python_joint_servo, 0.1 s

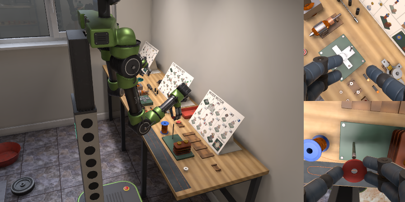R joints -18 7 111 42 -106 113, 453 -16 195, 1 -1 -100, 19 -98 1, 26, tips 0 -23 145, 12 20 147, -12 20 147. L joints 52 8 122 46 -103 98, 437 545 284, 32 27 -91, 73 -68 5, 32, tips 0 25 145, 12 -24 147, -12 -24 147. Torso joints 699. Base. Camera -198 -1322 1074, 31 83 -47, 94 -34 3
right.servo_j([-0.309, 0.117, 1.932, 0.729, -1.856, 1.966])
right.gripper.move(0.026)
right.move_thumb(0.000, -0.023, 0.145)
right.move_index(0.012, 0.020, 0.147)
right.move_middle(-0.012, 0.020, 0.147)
left.servo_j([0.906, 0.140, 2.136, 0.799, -1.796, 1.715])
left.gripper.move(0.032)
left.move_thumb(0.000, 0.025, 0.145)
left.move_index(0.012, -0.024, 0.147)
left.move_middle(-0.012, -0.024, 0.147)
torso.move(0.699)
base.move(0.000, 0.000, 0.000)

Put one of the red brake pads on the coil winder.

right.servo_j([-0.313, 0.102, 1.925, 0.717, -1.831, 1.944])
right.gripper.move(0.011)
right.move_thumb(0.000, -0.015, 0.143)
right.move_index(0.012, 0.013, 0.145)
right.move_middle(-0.012, 0.013, 0.145)
left.gripper.move(0.031)
left.move_thumb(0.000, 0.024, 0.145)
left.move_index(0.012, -0.024, 0.146)
